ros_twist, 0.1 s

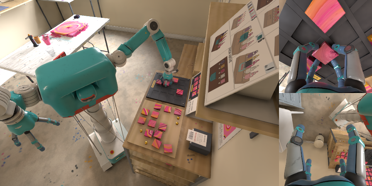R 342 -242 1268, 0 1 -100, 0 100 1, 126, tips 0 -73 123, 72 0 123, 0 72 123, -72 0 123. L 173 624 880, -1 0 -100, 81 59 0, 49, tips 0 31 123, 32 0 124, 0 -31 123, -31 0 123. Base. Camera 775 -26 1781, -55 33 -76, 56 83 -4

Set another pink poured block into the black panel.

right_twist: {linear: {x: 0.000, y: 0.000, z: 0.000}, angular: {x: 0.00, y: 0.00, z: 0.00}}
right_gripper: {position: 0.126}
right_thumb: {thumb_x: 0.000, thumb_y: 0.000, thumb_z: 0.000}
right_index: {index_x: 0.000, index_y: 0.000, index_z: 0.000}
right_middle: {middle_x: 0.000, middle_y: 0.000, middle_z: 0.000}
right_ring: {ring_x: 0.000, ring_y: 0.000, ring_z: 0.000}
left_twist: {linear: {x: 0.000, y: 0.000, z: 0.000}, angular: {x: 0.00, y: 0.00, z: 0.00}}
left_gripper: {position: 0.055}
left_thumb: {thumb_x: 0.000, thumb_y: 0.000, thumb_z: 0.000}
left_index: {index_x: 0.000, index_y: 0.000, index_z: 0.000}
left_middle: {middle_x: 0.000, middle_y: -0.015, middle_z: 0.007}
left_ring: {ring_x: 0.000, ring_y: 0.000, ring_z: 0.000}
cmd_vel: {linear: {x: 0.000, y: 0.000}, angular: {z: 0.00}}
